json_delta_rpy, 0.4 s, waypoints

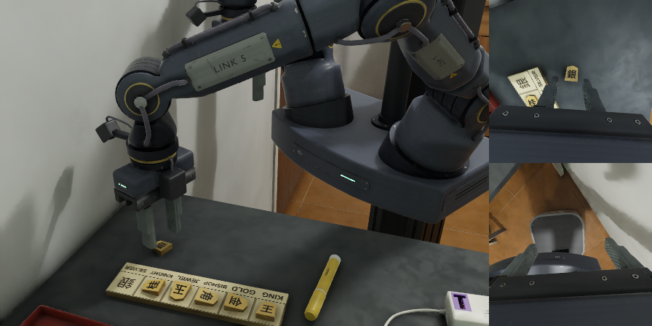R 299 -136 152, 0 0 -100, 0 -100 0, 110. L 584 49 38, 0 0 -100, -97 -24 0, 39. Camera 834 583 469, -53 -70 -48, -79 61 -1

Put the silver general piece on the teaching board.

{"right": {"position": {"x": 0.0, "y": 0.1, "z": 0.1}, "rotation": {"roll": 0.0, "pitch": -0.1, "yaw": 0.0}}, "left": {"position": {"x": -1.6, "y": -1.1, "z": -2.7}, "rotation": {"roll": -0.1, "pitch": 0.0, "yaw": -0.7}}}
